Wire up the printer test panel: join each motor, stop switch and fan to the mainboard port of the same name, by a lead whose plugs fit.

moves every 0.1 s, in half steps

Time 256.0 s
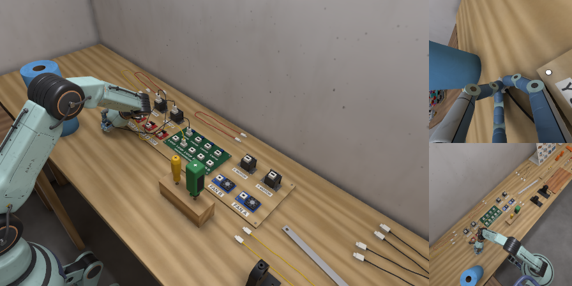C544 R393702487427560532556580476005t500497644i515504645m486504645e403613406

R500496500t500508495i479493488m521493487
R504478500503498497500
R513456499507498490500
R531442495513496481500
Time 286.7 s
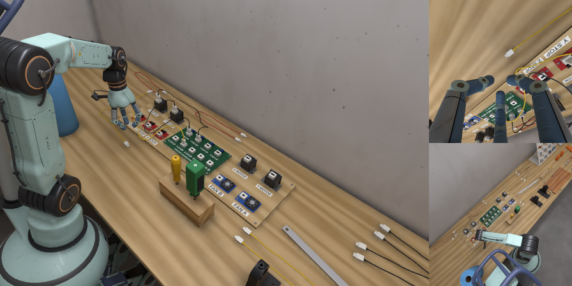C544 R427677456508599489551506586026t500479646i518510647m481511646e403580385

R480498518488466497500
R480500518486466498500
R480504518484466499500
R481504520484466499500
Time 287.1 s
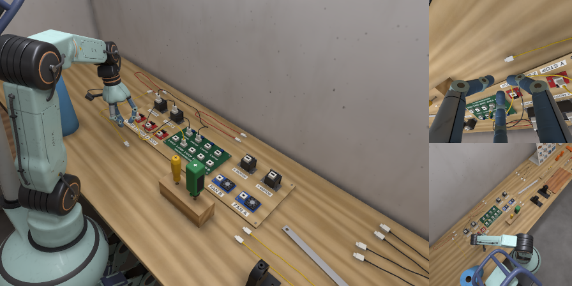C544 R423676459513597481527515595027t500479646i519511647m481511647e404581392

R480506518484466499500
R481510516483468497500
R483514515481470498500
R483516517481470498500
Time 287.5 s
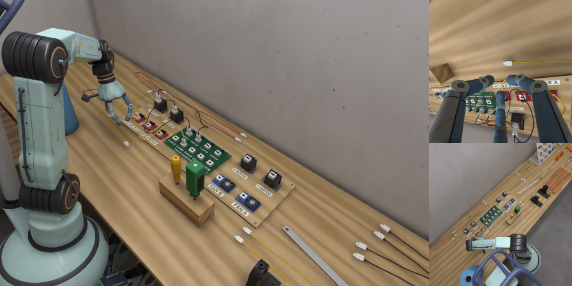C544 R419678463521594473503527596027t500479646i519511647m481511647e404584401

R485518516479470497500
R486520513477470498500
R489522510477472498500
R491524509476472496500
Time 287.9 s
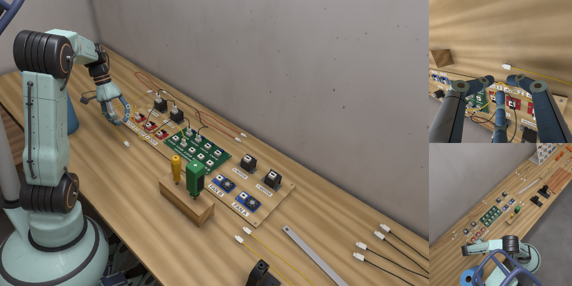C544 R416682465530588463483543589027t500479646i519511647m481511647e403587411

R492526506473472495500
R492528506474474497500
R494528505474476497500
R497528503471476496500
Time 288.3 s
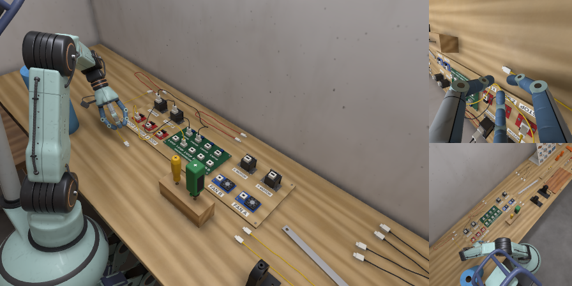C544 R415688466541579454469560574027t500479646i519511647m481511647e400592422

R498528501471476496500
R498528501471478496500
R500528500470478496500
R501530497472480497500
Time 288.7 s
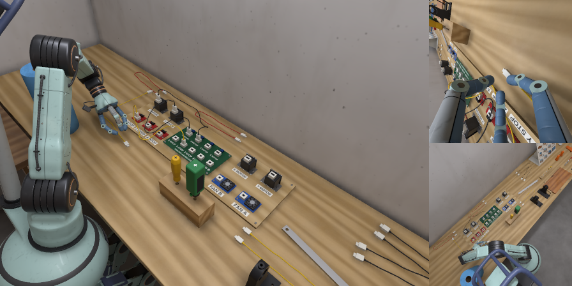C544 R415694466552566445460575552027t500479646i519511647m481511647e397599433

R503534497481488498500
R506536493
R505526496
R503510497500500500500
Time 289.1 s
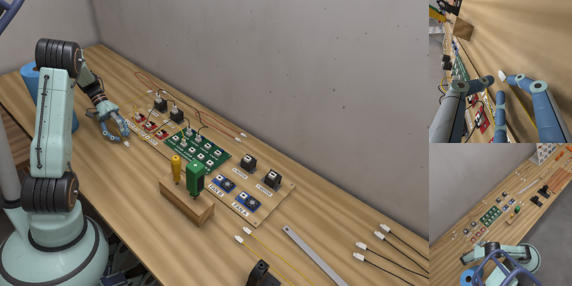C544 R416700465556560443458580543027t500479646i519511647m481511647e396604438

hold
R500500500
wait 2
R501502497
R504504494
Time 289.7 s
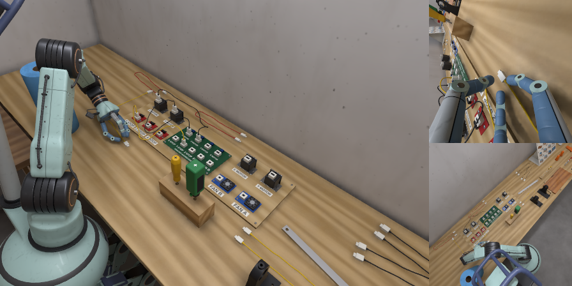C544 R416701465556560443458580543027t500479646i519511647m481511647e396604438

R507504492
R507502492
R507502492
R507504492
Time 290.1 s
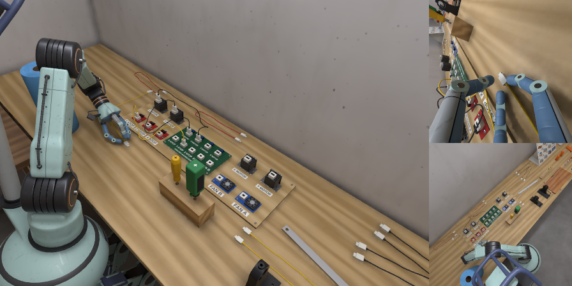C544 R418701463556560443458580543027t500479646i519511647m481511647e397603438

R507504492
R506504493500502500500
R506504493
R507504492
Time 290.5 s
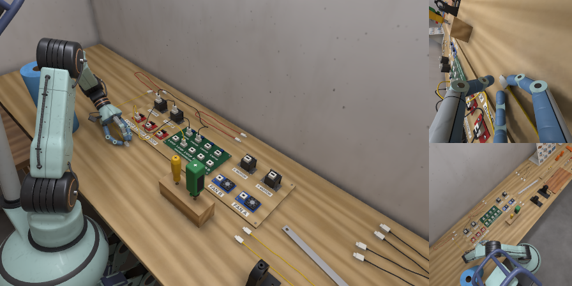C544 R419702462555560442458580544027t500479646i519511647m481511647e397603437

R507504492
R504506494
R501506497
R500506500
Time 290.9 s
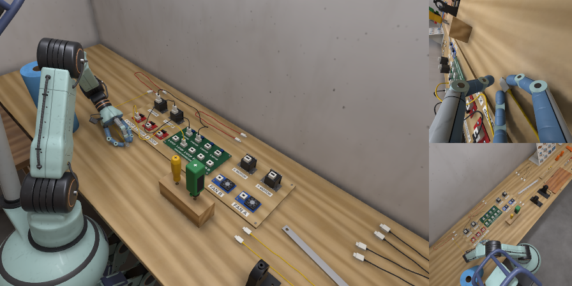C544 R420703460555560442458580544026t500479646i518510646m481510647e398603437

R500498500i500501500m500501500
hold
hold
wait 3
R500502500t500504500i496498500m504497500
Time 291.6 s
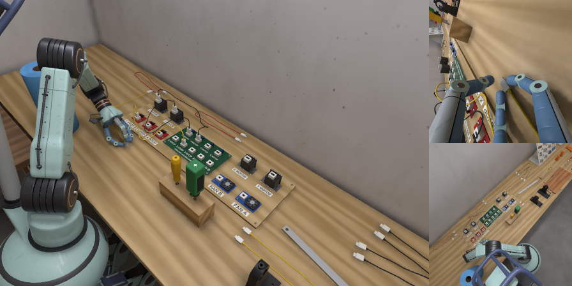C544 R420703460555560442458580544026t500479646i518511646m481511647e398603437

R500504500
R500506500t500504500i496498500m505498500
Rt500504500i496498500m505498500
R500504500t500504500i496498500m505498500
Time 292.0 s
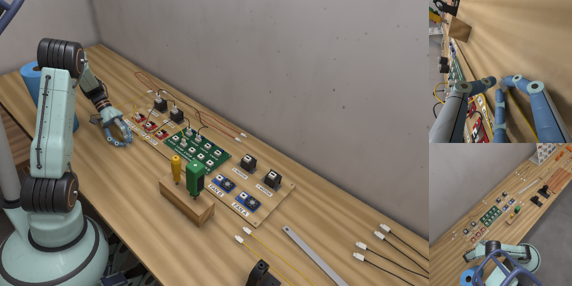C544 R420704460555560442458580543017t500483646i515507646m485507647e398603437

R500506500t500504500i500501500m500501500
R502506499t500504500
R502506499t500504500
R502508499t500504500
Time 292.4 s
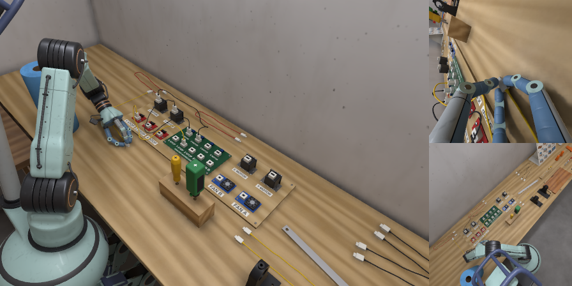C544 R420704460555560442458580544012t500488646i515505646m486505646e398603438

Rt500504500
R502508499t500504500m500504501
R502510499t500504500
Rt500500499i499504501m501504501
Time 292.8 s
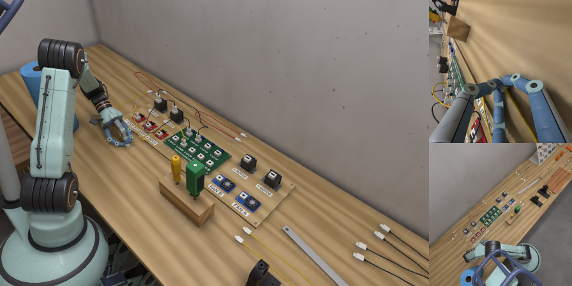C544 R420705461555560442459580544009t500492647i515503645m486503645e398604438

Rt500506496i491501497m509500497
Rt500513492i483497492m516496492
Rt500517490i479494488m521494488
Rt500515491i480495489
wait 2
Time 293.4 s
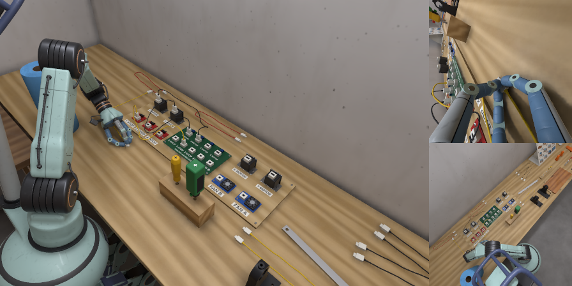C544 R420705460555560442459580543005t500494645i513502644m488502644e398604438

R500500500
R500494500
R500486500
R500480500t500511494i480493489m520493488
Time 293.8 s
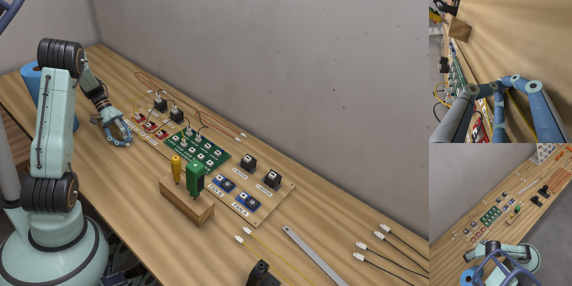C544 R420703461555560442458580543003t500497644i513503645m488504645e398603437

R500486500
hold
Rt500509494i479493487
hold
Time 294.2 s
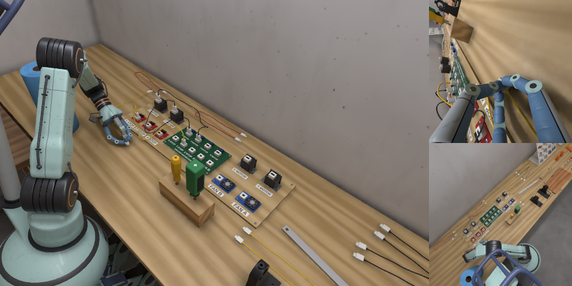C544 R420702461555560442458580544003t500497644i514503645m488504645e398602436

R500496500
R502484499504502500500
R502470499513502500500
R502464499522506501500
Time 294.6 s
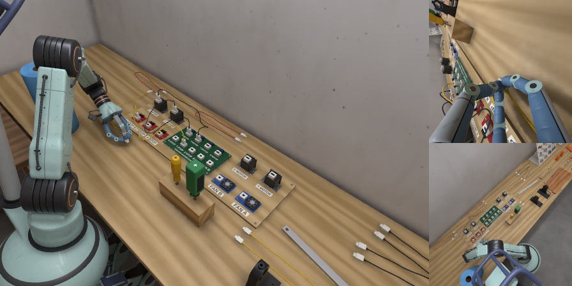C544 R420697461554564446459577549003t500497644i513503645m488504645e398599433

R504466498531510501500t500508495i478493487m521492487
R506468499535512499500
R506468499536512501500
R507468501536512501500
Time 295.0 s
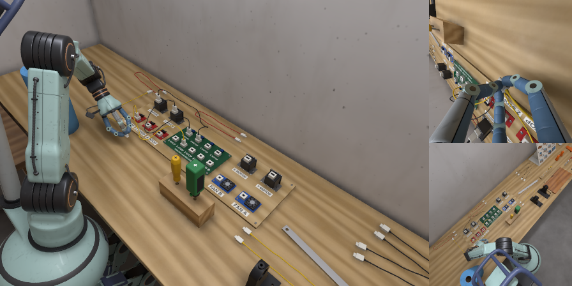C544 R421691461550577460464561571003t500497644i513503645m488504645e401591419

R509468500536514501500
R509468500536514501500
R509470500534514502500t500508496i477494487
R509470500535516504500
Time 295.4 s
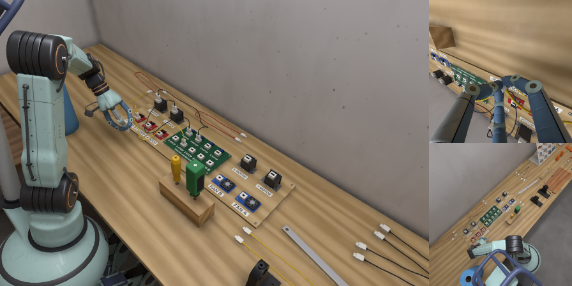C544 R423684462545586476471539587003t500497644i513504645m488504645e403585405

R509470500535516504500
R513470500534516502500
R514472502532518503500
R517474503532520503500
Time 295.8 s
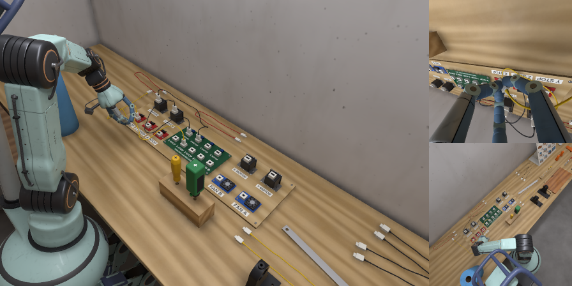C544 R426678462541591493483515597003t500497644i513504645m488504645e404581391

R522476505532520503500
R525480506530522504500t500507496i477494486m522493487
R528484507530524504500
R530488508528524503500
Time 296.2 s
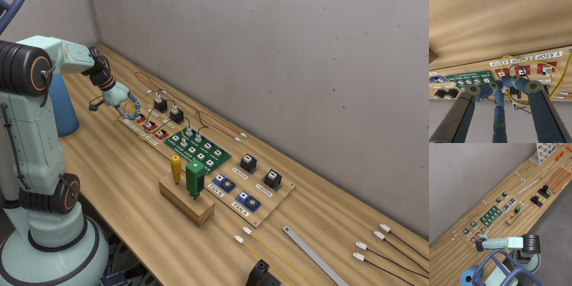C544 R431674464539592507500492600003t500497644i513504645m488504645e403580382

R533492509528524503500
R536496510527526505500
R538500511527528505500
R538504511526528503500
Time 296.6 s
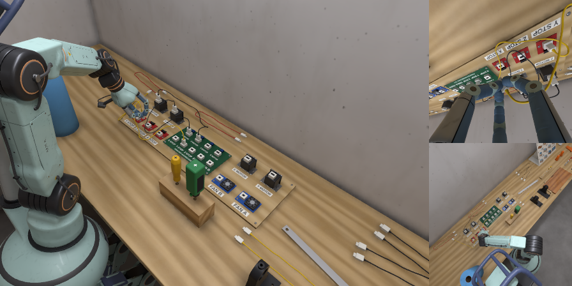C544 R439674467538591518521473594003t500497644i513504645m488504645e402580378

R538506511526528503500t500506496i476494485m523493485
R538510511525528506500
R536518512524528509500
R533530509524528509500t500506497i476495486m522494487
